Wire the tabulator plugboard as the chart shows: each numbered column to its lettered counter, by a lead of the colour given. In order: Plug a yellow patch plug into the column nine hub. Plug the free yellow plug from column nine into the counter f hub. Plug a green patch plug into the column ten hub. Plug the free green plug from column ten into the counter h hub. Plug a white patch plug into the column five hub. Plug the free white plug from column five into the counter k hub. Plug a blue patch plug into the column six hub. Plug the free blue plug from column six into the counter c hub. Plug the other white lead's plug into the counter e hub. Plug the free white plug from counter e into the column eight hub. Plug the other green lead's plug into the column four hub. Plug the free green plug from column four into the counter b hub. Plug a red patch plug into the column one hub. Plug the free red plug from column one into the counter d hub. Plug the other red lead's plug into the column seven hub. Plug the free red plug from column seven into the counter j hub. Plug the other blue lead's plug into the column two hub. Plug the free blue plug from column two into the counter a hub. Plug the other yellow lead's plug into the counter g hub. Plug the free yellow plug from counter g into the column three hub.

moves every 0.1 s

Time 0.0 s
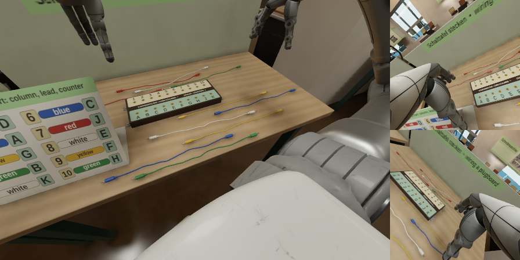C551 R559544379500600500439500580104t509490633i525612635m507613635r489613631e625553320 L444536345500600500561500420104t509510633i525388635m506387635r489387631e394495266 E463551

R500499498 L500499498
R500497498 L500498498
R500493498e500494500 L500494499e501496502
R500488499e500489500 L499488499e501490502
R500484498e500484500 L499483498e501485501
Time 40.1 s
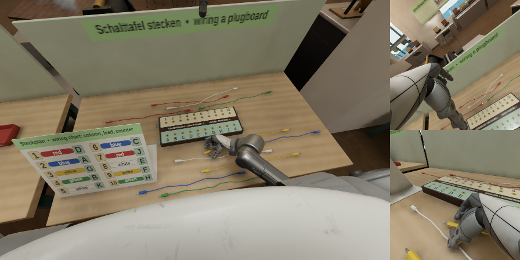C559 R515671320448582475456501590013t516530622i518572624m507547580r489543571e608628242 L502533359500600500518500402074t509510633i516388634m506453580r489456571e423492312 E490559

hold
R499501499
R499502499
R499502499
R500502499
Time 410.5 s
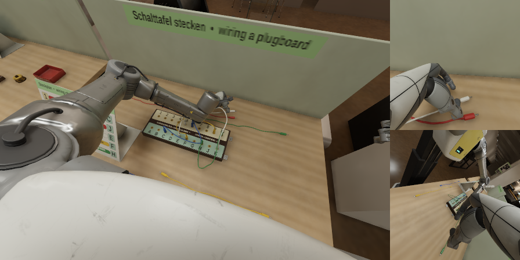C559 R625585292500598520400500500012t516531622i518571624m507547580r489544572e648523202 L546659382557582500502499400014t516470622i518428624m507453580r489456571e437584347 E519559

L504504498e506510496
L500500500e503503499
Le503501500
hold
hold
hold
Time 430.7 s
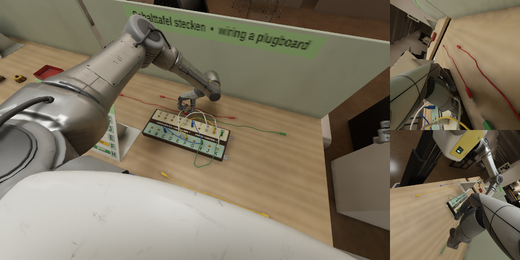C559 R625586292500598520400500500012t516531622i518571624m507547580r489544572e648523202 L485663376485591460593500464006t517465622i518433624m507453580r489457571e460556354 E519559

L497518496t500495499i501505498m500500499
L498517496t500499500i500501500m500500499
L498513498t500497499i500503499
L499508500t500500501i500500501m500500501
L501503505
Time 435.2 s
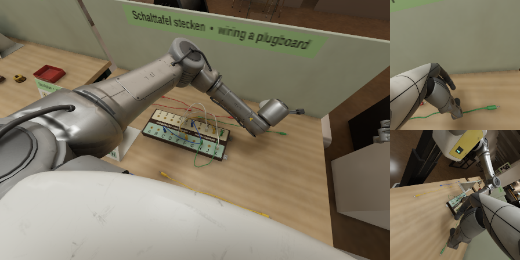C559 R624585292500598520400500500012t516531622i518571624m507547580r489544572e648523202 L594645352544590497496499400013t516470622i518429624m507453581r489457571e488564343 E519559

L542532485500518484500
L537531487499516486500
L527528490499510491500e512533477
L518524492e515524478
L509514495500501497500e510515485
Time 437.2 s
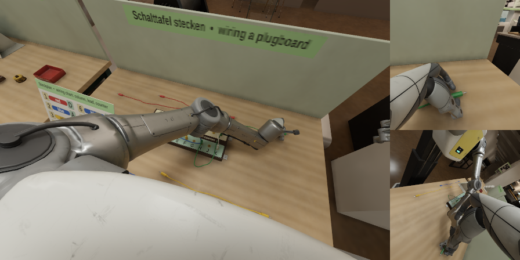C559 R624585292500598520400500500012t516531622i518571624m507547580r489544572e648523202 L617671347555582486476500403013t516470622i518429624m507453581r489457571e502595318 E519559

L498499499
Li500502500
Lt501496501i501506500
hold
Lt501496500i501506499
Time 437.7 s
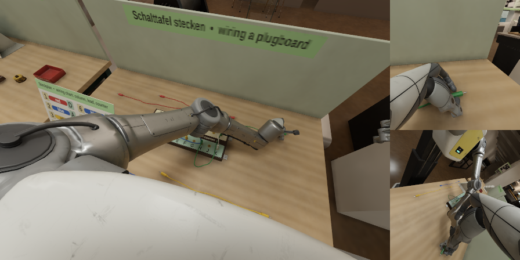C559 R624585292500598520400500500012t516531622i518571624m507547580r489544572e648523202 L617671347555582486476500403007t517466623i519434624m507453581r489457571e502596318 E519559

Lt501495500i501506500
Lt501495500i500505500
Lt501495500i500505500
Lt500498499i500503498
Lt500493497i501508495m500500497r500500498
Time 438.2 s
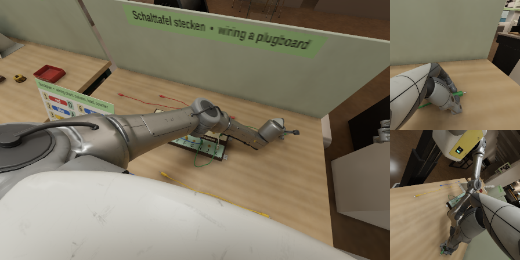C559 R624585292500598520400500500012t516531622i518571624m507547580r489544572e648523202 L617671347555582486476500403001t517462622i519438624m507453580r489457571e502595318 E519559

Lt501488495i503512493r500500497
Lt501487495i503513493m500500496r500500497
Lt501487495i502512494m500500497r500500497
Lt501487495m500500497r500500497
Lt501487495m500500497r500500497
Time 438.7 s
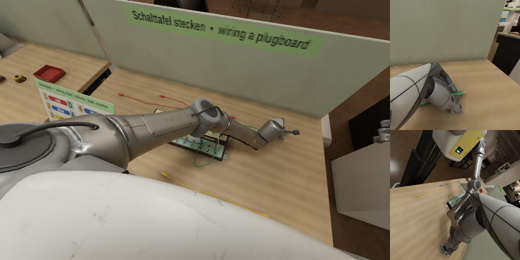C559 R624585292500598520400500500012t516531622i518571624m507547580r489544572e648523202 L617671346555582486476500403000t518462622i519440623m507453575r489457566e502596318 E519559

Lt501487495m500500497r500499497
L498498499t501487495m500500497r500499497
L498491499t501487495m500500497r500499497
L497481499t501487495m500500497
L494471501t501487495m500499497r500499498e493480521
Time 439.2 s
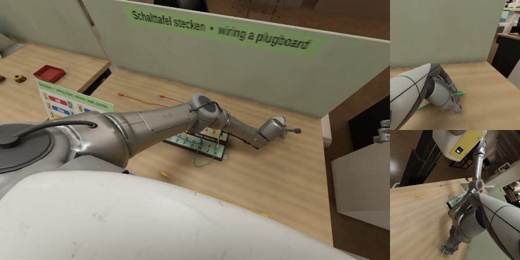C559 R624585292500598520400500500012t516531622i518571624m507547580r489544572e648523202 L616666346556582487476500403000t518462622i519440623m507453570r489455561e500594321 E519559

L491463501500502501500t501487495r500498499e490473527
L488455502501510504500t501487495e488457535
L486448502503519509500t501487495m500499499e490440538
L484444502505525512500t501487495e494425534
L482443502506528512500t501487495e498414526
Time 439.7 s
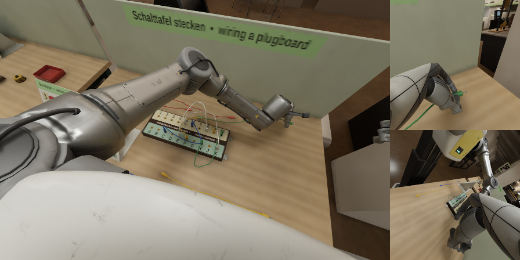C559 R624586292500598520400500500012t516531622i518571624m507547580r489544572e648523202 L610642347540589479450501413000t518462622i519440623m507451567r489453561e494569339 E519559

L480445502507529512500t501487495e499411516
Re501504501 L477448502508529512500t501487495e502414506
L473453502509529511500t501487495e503417497
L469459502510528509500t501487495e503422490
L464466502511528508500t501487495e499433488
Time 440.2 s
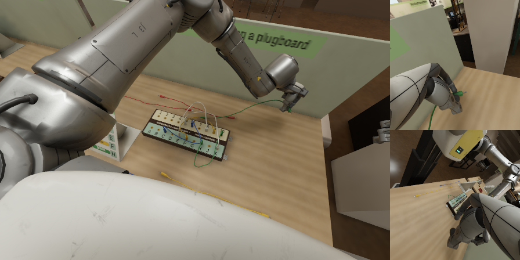C559 R624586292500598520400500500012t516531622i518571624m507547580r489544572e648523202 L595619348512598482414502450000t518462622i519440623m507451567r489453561e491526343 E519559

L459471503511529507500t501487495
L454476503512529506500t500487495
L450480502512528505500t500487495
L446484502513529503500t500487495
L443488503513529502500t500487495
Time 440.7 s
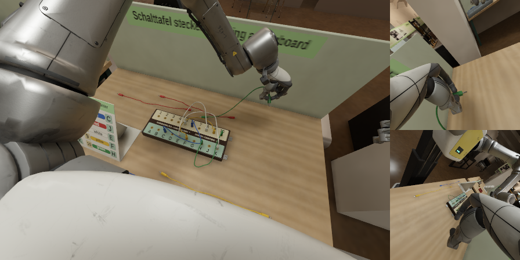C559 R624586292500598520400500500012t516531622i518571624m507547580r489544572e648523202 L570608351501600505400501500000t518462622i519440623m507451567r489453561e477505343 E519559

L439492503512528500500t500487495
L437495504512527499500t500487495
L436498504511526498500t500487495
L436500504511526497500t500487495i502511495
L436502504510527496500t500487495
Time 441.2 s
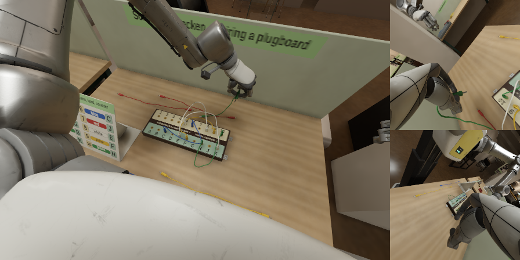C559 R624585292500598520400500500012t516531622i518571624m507547580r489544572e648523202 L538606354513596525412500547000t518462622i519440623m507451567r489453561e445503348 E519559

L436503505510528494500t500487495
L438505505509528493500t500487495
L440506505509528492500t500487495
L444507505508528491500t500487495
L448509506507528490500t500487495
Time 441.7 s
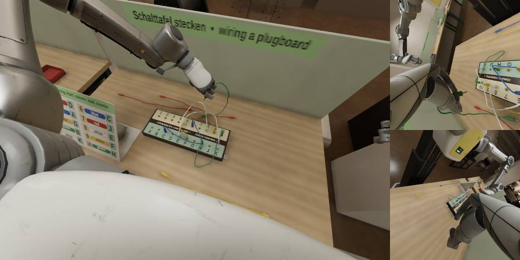C559 R625585292500598520400500500012t516531622i518571624m507547580r489544572e649523202 L509608357542586527446500584000t518462622i519440623m507451567r489453561e412512345 E519559

L452511506506529489500t500487495
L455512507505529488500t500487495
L460515506503528488500t500487494
L465517506502528488500t500487494
L470520506500528487500t500487495
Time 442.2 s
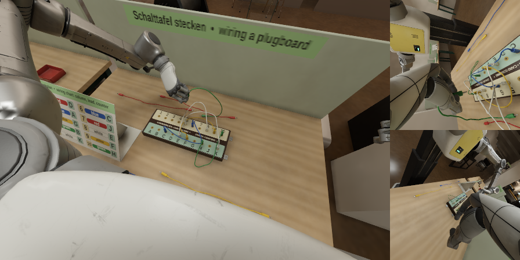C559 R625585292500598520400500500012t516531622i518571624m507547580r489544572e649523202 L490614359570572504495500600000t518461622i519440623m507451567r489453561e399526342 E519559

L474523506499529487500t500487495e517530514
L477531506498527488500t500487495e525536517
L479537505498524489500t500487495e527539516
L482542503498516493500t500487495
L486543501t500487495
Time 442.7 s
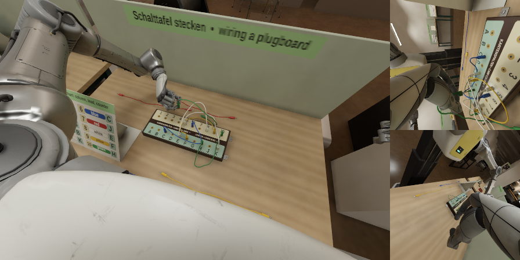C559 R625586292500598520400500500012t516531622i518571624m507547580r489544572e649523202 L479632360577557472534501594000t518461622i519440623m507451567r489453561e408544348 E519559

L491538499t500487494
L495531498t500487494
L498518499t500487495
Lt500487495
L499500500t500487495
Lt500487495
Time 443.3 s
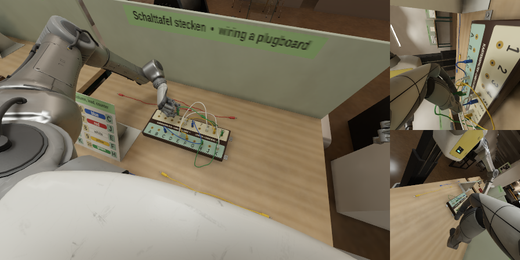C559 R625586292500598520400500500012t516531622i518571624m507547580r489544572e649523202 L478643360577557472534501594000t518461622i519440623m507451567r489453561e411554349 E519559

L499500499501500500500t500487495
L498507499500500499500t500486495
L498515498499500498500t500486494
L498519497499500497500t500487494
L498518497499500497500t500487494
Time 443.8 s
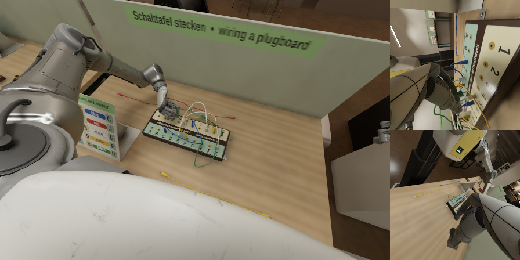C559 R625586292500598520400500500012t516531622i518571624m507547580r489544572e649523202 L477649360578555471534500594000t518461622i519440623m507451567r489453561e412560348 E519559

L498516498499500498500t500487494e508517500
L499515498t500487494e510513501
L499511499500500499500t500487494
L499507499t500487495
L499506499t499487495
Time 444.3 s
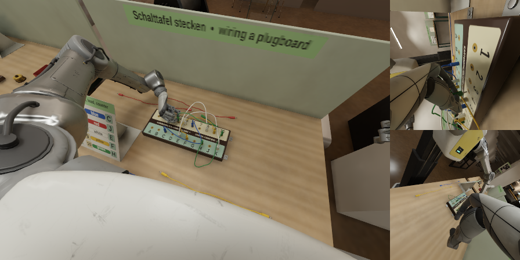C559 R625585292500598520400500500012t516531622i518571624m507547580r489544572e649523202 L477655360580553470535501594000t518461622i519440623m507451567r489453561e415566348 E519559

L499505499t499487494
L499503499t499487494
L499502499t499487494
L499502499t499487495
Lt499487495
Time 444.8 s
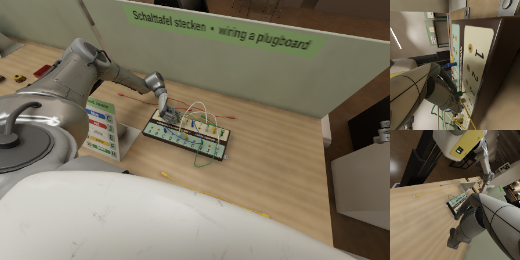C559 R625585292500598520400500500012t516531622i518571624m507547580r489544572e649523202 L477657360580553470534500594000t518461622i519440623m507451567r489453561e416567348 E519559

Lt499487495
Lt499487495
Lt500485493i503513493
L499502499t501479491i504518490
L499503499t501479490i503519489
L499505499t501478490
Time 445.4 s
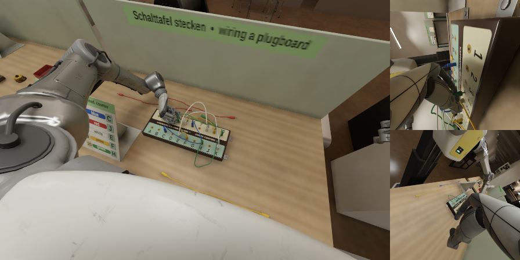C559 R625585292500598520400500500012t516531622i518571624m507547580r489544572e649523202 L477658360580553470534501594000t518461622i519440623m507451567r489453561e416568348 E519559

L500506499t501478490
L499507499t501478490
L499509499t501478490
L499510499t501478490
L499508499t501478490
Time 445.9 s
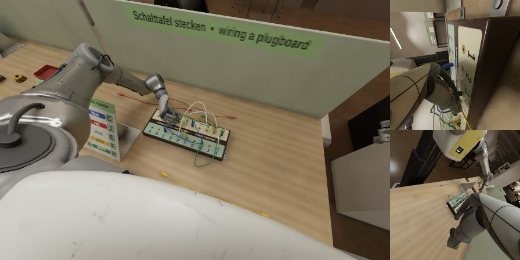C559 R625586292500598520400500500012t516531622i518571624m507547580r489544572e649523203 L477660360580552470534501594000t518461622i520440623m507451567r489453561e417570348 E519559

L499507498t502479491i504520488
Lt502479491
L499503499t502479491
L499500499t502479491
L499499499t502478491
Lt502478491
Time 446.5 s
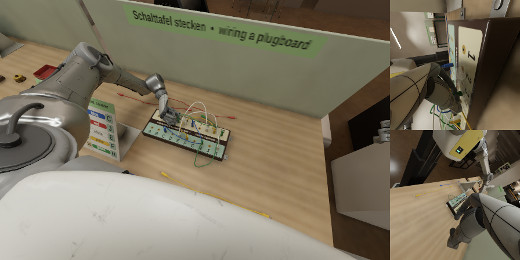C559 R625585292500598520400500500012t516531622i518571624m507547580r489544572e649523202 L477660360580553470534501594000t518461622i519440623m507451567r489453561e417570347 E519559

Lt502479490
Lt502479490
L500500498t502483493i504516491
Lt500493498i501507497
Lt500501500i500499500
hold
Lt500501500i500499500
Li500499500
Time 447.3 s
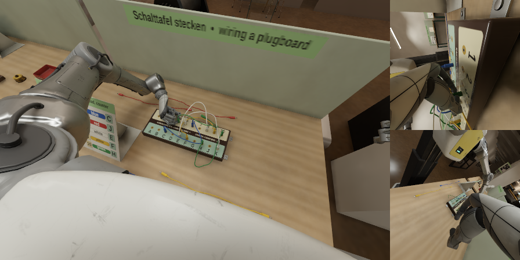C559 R625585292500598520400500500012t516531622i518571624m507547580r489544572e649523202 L477660360580553470534501594003t517463622i519438623m507451567r489453561e417570347 E519559

Lt500502500i500497500
Lt499506500i499492500m500501503r500501503
Lt499508500i499491500m500501506r500502506
Lt499505500i499494500m500500506r500503507
L499498499t500501500m500500507r500501506
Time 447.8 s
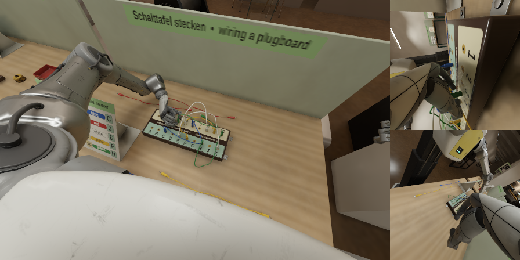C559 R625585292500598520400500500012t516531622i518571624m507547580r489544572e649523202 L477660360580553470534501594014t516471622i518429623m507452574r489456567e417570348 E519559

L496490500m500500506r500501504
L493480500m500501505r500500503
L490470498
L488463495r500500501e483468500
L485455491i500501500
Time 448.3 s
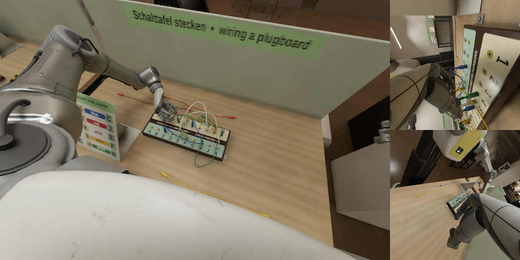C559 R625585292500598520400500500012t516531622i518571624m507547580r489544572e649523202 L473646359580553471534500594013t516470622i518429623m507453580r489456571e410559347 E519559

L483450486
L482448480
L481448475499499500500e468457482
L479449472500495503500
L477451471501490507500
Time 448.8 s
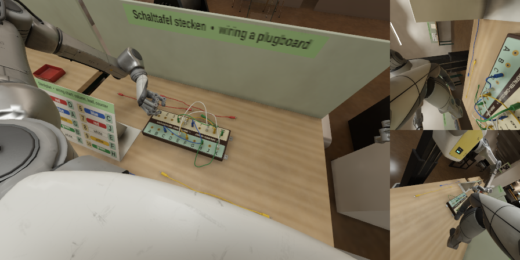C559 R625585292500598520400500500012t516531622i518571624m507547580r489544572e649523202 L463619347579557477528500596013t516470622i518429623m507453580r489456571e391535338 E519559

L472455471501484510500e449467451
L466460473501479513500
L462470479501476515500
L463480486499475516500
L467486494497475516500
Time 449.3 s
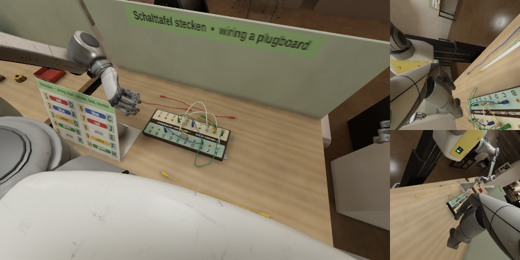C559 R625585292500598520400500500012t516531622i518571624m507547580r489544572e649523203 L445604338564576509487500599013t516470622i518429623m507453580r489456571e367520308 E519559

L472488500496475516500
L478485506495475515500
L485482512494475515500
L492478519493476514500
L498474525492476513500
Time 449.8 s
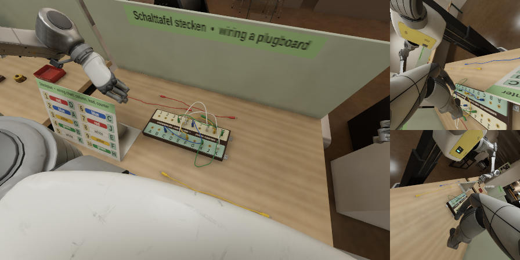C559 R625585293500598520400500500012t516531622i518571624m507547580r489544572e649524203 L435595346533592522444500583013t516470622i518429623m507453580r489456571e361517294 E519559

L502474527491477512500
L505477525491480510500
L504481521493484507500
L503484516495488505500
L501490508497494503500
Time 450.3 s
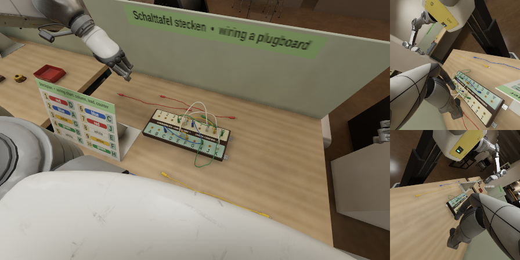C559 R625586292500598520400500500012t516531622i518571624m507547580r489544572e649523202 L436585357512598516422500562013t516470622i518429623m507453580r489456571e364515300 E519559

L500496502499498501500
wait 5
L500500498
hold
hold
hold
B500502500
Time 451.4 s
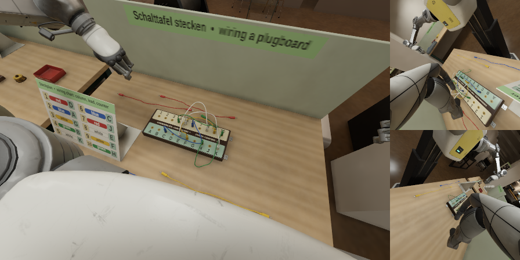C559 R625585292500598520400500500012t516531622i518571624m507547580r489544572e649523203 L436585357512598516421500561013t516470622i518429623m507453580r489456571e364515301 E519559

B499508500
B497517500
B495527499
B493537499
B492546499
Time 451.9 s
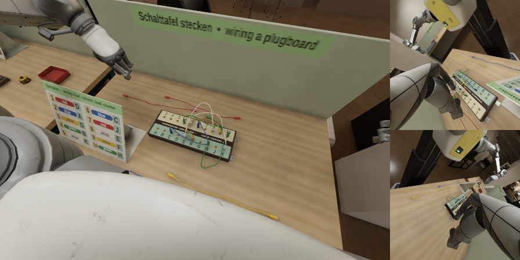C559 R624586292500598520400500500012t516531622i518571624m507547580r489544572e648523203 L435585357512598516421499561013t516470622i518429623m507453580r489456571e363515301 E519559

B491553500
B489558499
B488563499
B488566499
B488568499
